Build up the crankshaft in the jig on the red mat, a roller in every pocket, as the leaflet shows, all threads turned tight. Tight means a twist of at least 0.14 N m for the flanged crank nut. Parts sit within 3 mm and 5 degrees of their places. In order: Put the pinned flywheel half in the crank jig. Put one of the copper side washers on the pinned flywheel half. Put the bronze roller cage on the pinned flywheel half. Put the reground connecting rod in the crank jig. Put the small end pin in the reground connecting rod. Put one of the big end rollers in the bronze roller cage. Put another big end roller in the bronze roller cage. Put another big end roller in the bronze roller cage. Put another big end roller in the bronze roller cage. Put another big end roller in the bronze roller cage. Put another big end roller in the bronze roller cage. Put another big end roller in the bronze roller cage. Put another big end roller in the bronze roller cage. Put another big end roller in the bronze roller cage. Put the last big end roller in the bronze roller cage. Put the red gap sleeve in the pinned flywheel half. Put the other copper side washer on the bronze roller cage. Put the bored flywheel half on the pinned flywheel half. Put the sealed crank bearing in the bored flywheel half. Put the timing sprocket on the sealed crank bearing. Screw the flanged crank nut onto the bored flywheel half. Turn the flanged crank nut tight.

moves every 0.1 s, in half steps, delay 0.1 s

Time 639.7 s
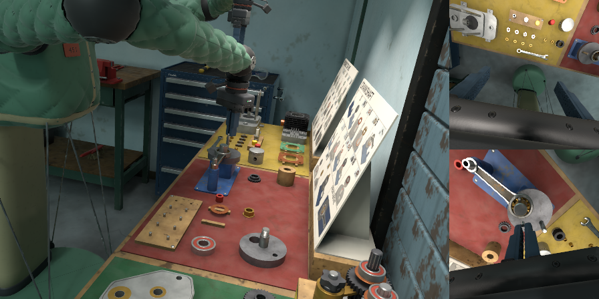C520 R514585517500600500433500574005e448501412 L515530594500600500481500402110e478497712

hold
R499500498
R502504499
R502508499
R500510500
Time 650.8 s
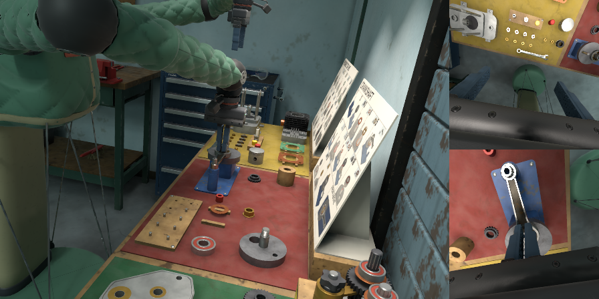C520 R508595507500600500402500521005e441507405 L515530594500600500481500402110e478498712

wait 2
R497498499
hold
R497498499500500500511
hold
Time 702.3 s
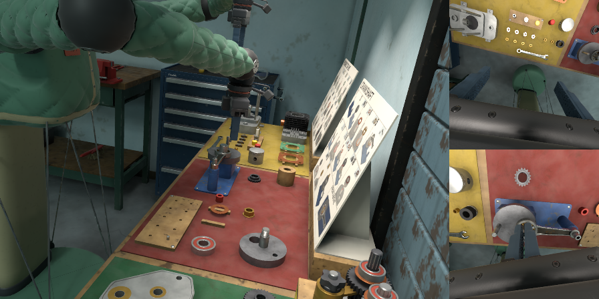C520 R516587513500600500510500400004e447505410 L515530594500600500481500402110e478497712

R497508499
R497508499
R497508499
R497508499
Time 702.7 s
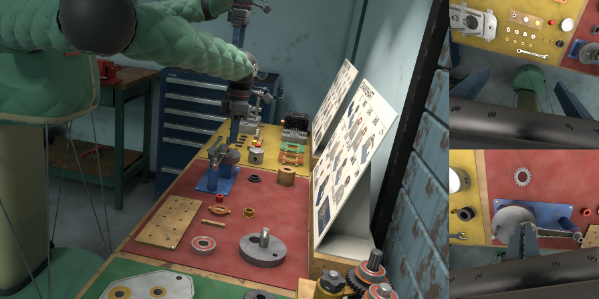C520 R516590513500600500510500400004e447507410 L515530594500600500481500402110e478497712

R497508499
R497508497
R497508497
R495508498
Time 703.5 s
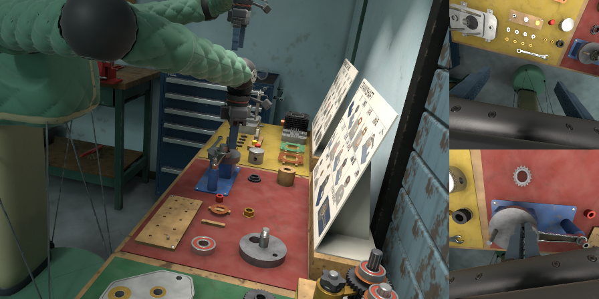C520 R516594513500600500510500400004e448509410 L515530594500600500481500402110e478497712

R497508499
R497506499
R497502499
hold
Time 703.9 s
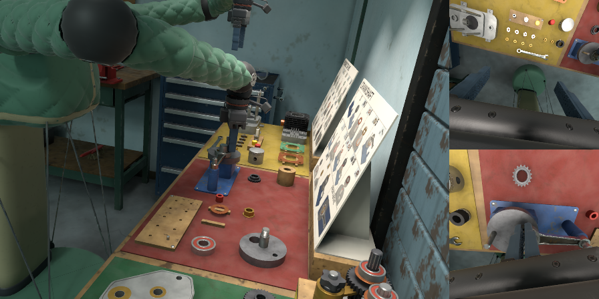C520 R516596513500600500510500400004e448510410 L515530594500600500481500402110e478497712

hold
R497496499500500500512
hold
hold
hold
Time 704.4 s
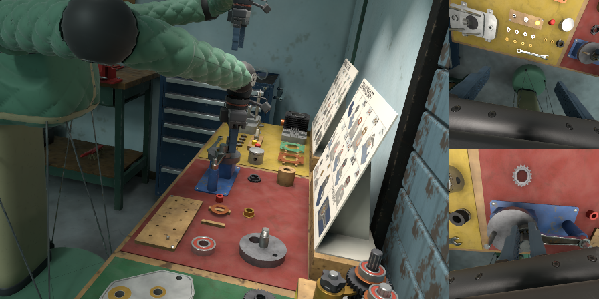C520 R516596513500600500510500400016e448510410 L515530594500600500481500402110e478497712

R498488496
R498464494e502486504
R491442484e488476492
R481436465500502500500e471474477
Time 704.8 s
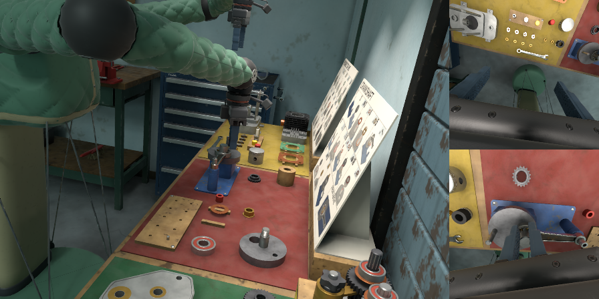C520 R515589512500600500510500400016e446506409 L515530594500600500481500402110e478497712

R471450436500506500500e451484460
R463474411500508500500e435500447
R458498392500510500500e420512438
R452518384501510502500e413522436
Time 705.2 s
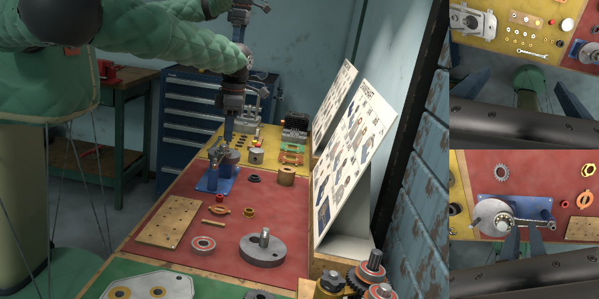C520 R510583498500600500506500400016e436503401 L515530594500600500481500402110e478497712

R452526384501510502500e410526440
R452532384500512500500e407532443
R451532382498514501500e408530449
R450532384498512501500e408528456
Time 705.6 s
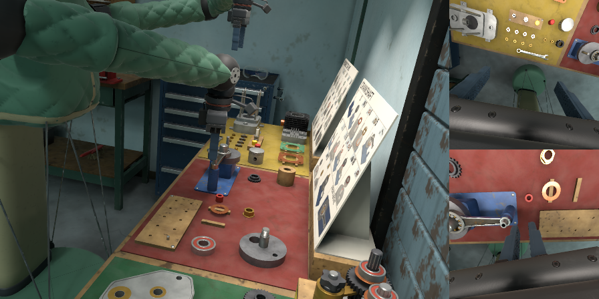C520 R499590470500600500496500400016e410509384 L515529593500600500481500402110e478497712

R454530387500512500500e411526463
R452532384500512500500e408528466
R452530384500512500500e411526472
R452532388500512500500e412524476
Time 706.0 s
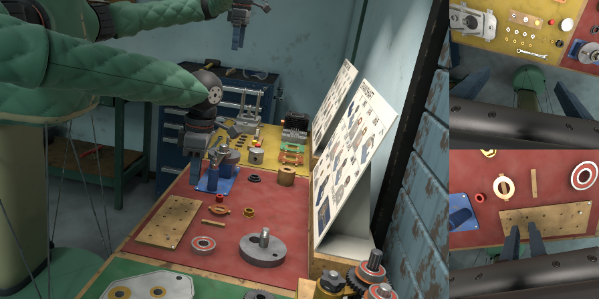C520 R490597446500600500488500401016e388514376 L515529593500600500481500402110e478497712

R455536391498512501500
R460540402498510501500
R468542422498506501500
R475544445500504500500
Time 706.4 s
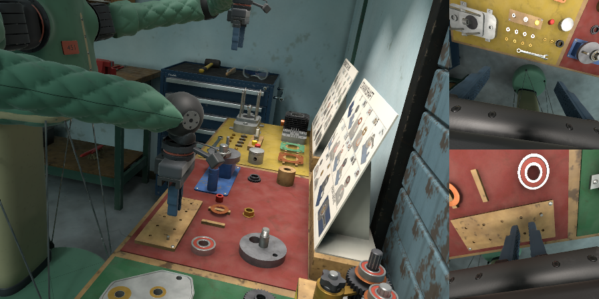C520 R482606426499600500481500402016e372519372 L515529593500600500481500402110e478497712

R484542466
R492534486
R497524499
R499510503
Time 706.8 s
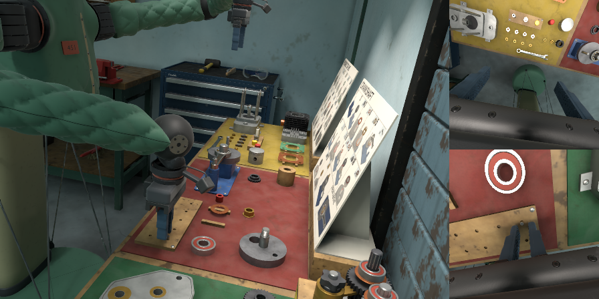C520 R480613421499600501480501402016e369522372 L515529593500600500481500402110e478497712

R499500503
hold
R499496503500502500500
hold
hold
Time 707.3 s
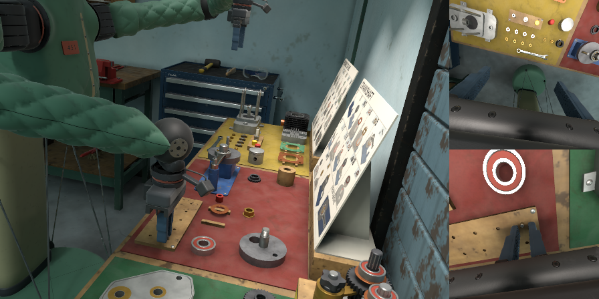C520 R480614421499600501479501402016e369522372 L515529593500600500481500402110e478497712

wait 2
R500496504
R499496507
hold
R499496503
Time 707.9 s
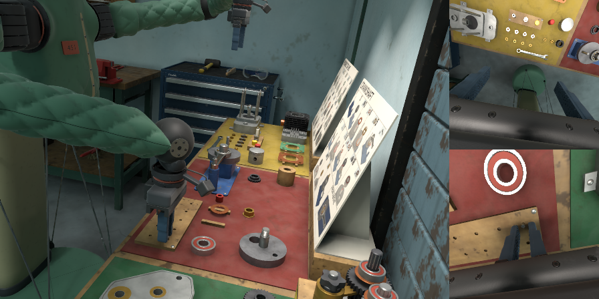C520 R481614421499600501479501402016e370522372 L515529593500600500481500402110e478497712

hold
hold
R498496501497500499500
R498496501497500499484
hold
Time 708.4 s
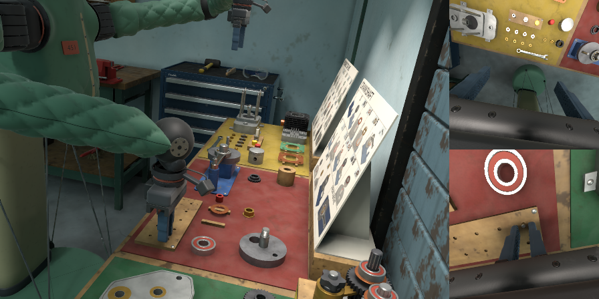C520 R481614421500600500479500402016e370522372 L515529593500600500481500402110e478497712

hold
hold
hold
R499480507
R501458513e514486503
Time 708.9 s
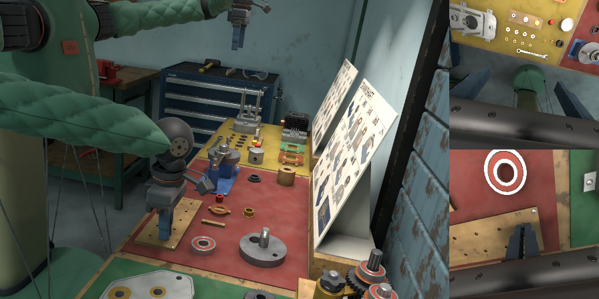C520 R481614421500600500479500402005e370522372 L515529593500600500481500402110e478497712

R510442539500496500500e532478504
R518438570500492500500
R523446599500490500500
R528454614500490500500
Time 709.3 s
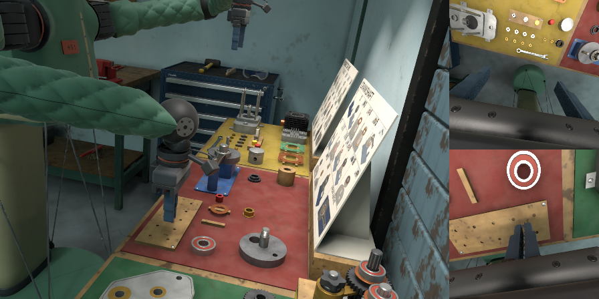C520 R483603431500600500483500402005e377518373 L515529593500600500481500402110e478496712

R528462616500490500500e601478523
R529464618500488500500e607474529
R529464618500486500500e606476532
R531464622500486500500e614478540
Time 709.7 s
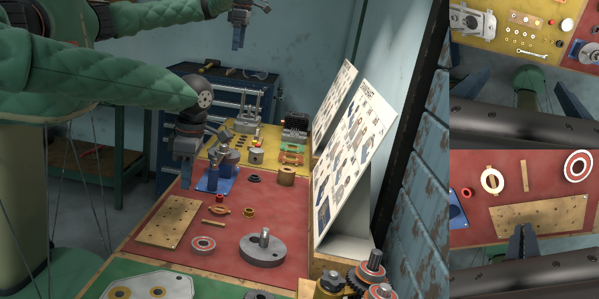C520 R489596455500600499491499400005e396513378 L515530593500600500481500402110e478497712

R531466622502488499500e614480546
R531466622502488499500e612476551
R530466620500486500500
R529466618500488500500
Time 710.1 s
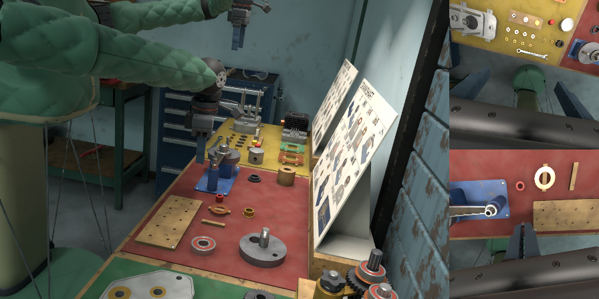C520 R495590477500600499499499400005e412509385 L515529593500600500481500402110e478497712

R527470612500490500500e601484560
R523478599502490499500e591488562
R518482581502492499500e575492556
R516488569502494499500e564496549
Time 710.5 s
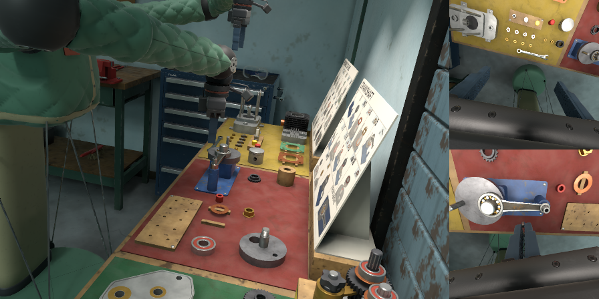C520 R501584502500600499508499400005e435504400 L515530594500600500481500402110e478497712

R512496549
R507504532500498500500
R502508514
hold
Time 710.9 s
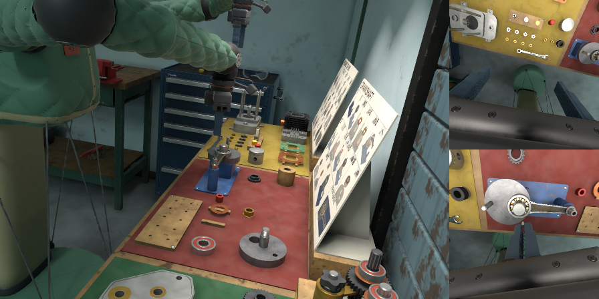C520 R504584512500600499510499401005e442503405 L515530594500600500481500402110e478497712

R497498499
hold
hold
hold
R497498497
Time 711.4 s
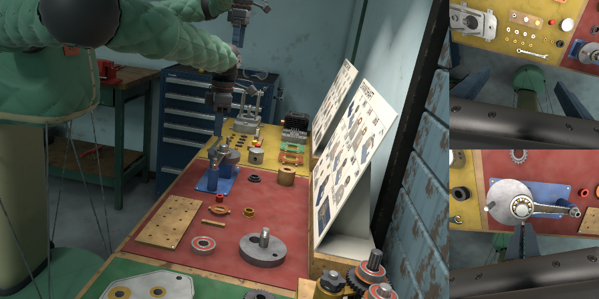C520 R504585512500600499510499401005e442503406 L515529594500600500481500402110e478497712

R496498495
R496498495
R497498497
hold
hold
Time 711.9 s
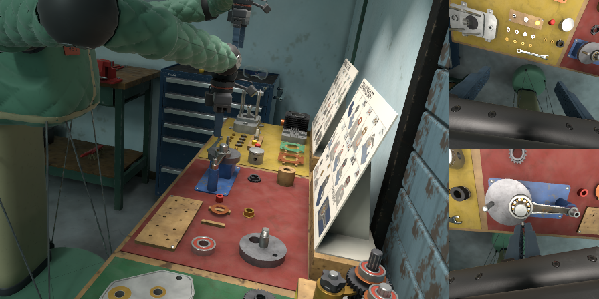C520 R504585512500600499510499401005e441504405 L515529594500600500481500402110e478497712

R497518499
R497536499
R497542499
R497534499
R497522499
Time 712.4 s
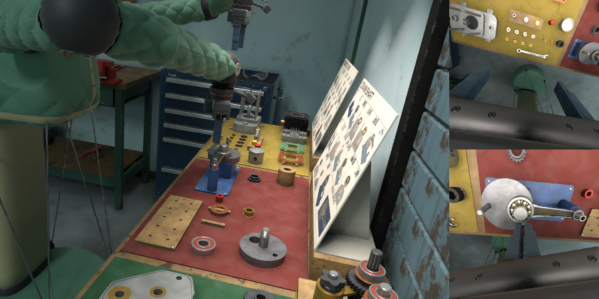C520 R504592512499600499510499401005e442508405 L515530594500600500481500402110e478497712

R497512499
R497508499
R497508499
hold
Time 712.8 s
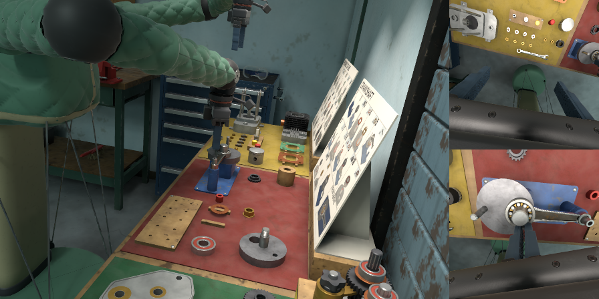C520 R504595512500600499510499401005e443510405 L515529594500600500481500402110e478497712

hold
hold
R497498499499500498511
hold
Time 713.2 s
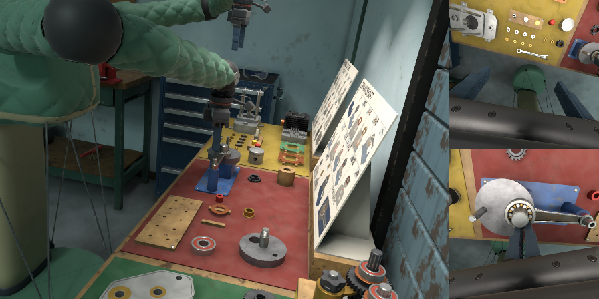C520 R504596512500600499510499401005e443510405 L515530594500600500481500402110e478497712

hold
hold
R497494499
R498474496e501490502
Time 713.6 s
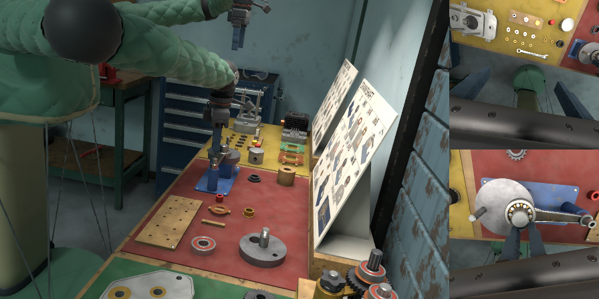C520 R504596512500600499510499401016e443510406 L515530594500600500481500402110e478497712

R499452487502502499518e493480499
R503438464502510499500e473476481
R503440440500518500500e459480469
R507452411501526502500e447492461
